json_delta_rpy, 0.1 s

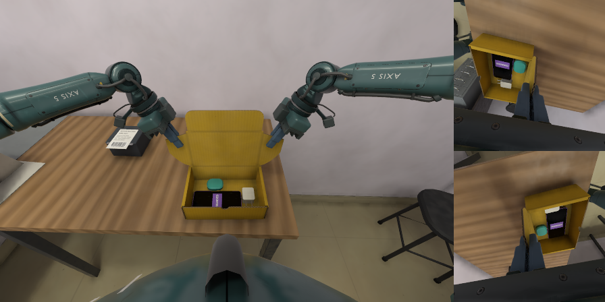R 514 -129 179, 0 42 -91, -100 0 1, 3. L 513 141 180, 0 -42 -91, 100 0 0, 3. Base. Head 0 44. Camera 111 0 532, 72 0 -70, 0 -100 0

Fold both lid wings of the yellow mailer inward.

{"right": {"position": {"x": -1.8, "y": 0.1, "z": -0.2}, "rotation": {"roll": 0.0, "pitch": 0.0, "yaw": -3.0}, "grip": 0.00}, "left": {"position": {"x": -1.5, "y": -0.6, "z": 0.0}, "rotation": {"roll": 0.0, "pitch": 0.0, "yaw": 3.0}, "grip": 0.00}}
